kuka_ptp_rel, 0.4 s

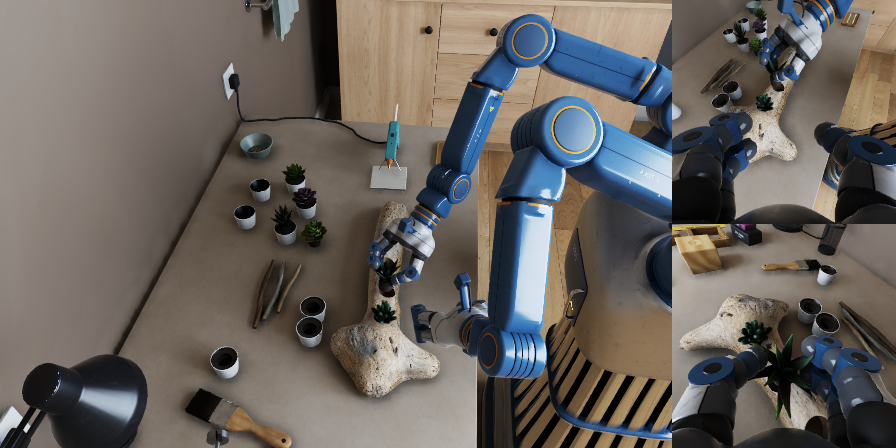R joints 0 65 10 99 135 22 -106, 568 82 136, 49 66 -57, 83 -55 7, 31, tips 0 -27 116, 15 26 117, -16 27 117. L joints -18 65 -76 114 95 96 -70, 454 249 221, 40 -69 -60, -88 -48 -3, 56, tips 0 40 116, 16 -38 117, -15 -39 117. Torso joints 220. Camera 495 864 1027, 16 -70 -69, -98 -18 -5

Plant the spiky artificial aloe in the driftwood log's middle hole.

R: PTP_REL {A1 -0.96, A2 1.97, A3 -1.30, A4 -1.49, A5 0.35, A6 -0.42, A7 0.16}
R: GRIP(15.4)
L: GRIP(56.7)
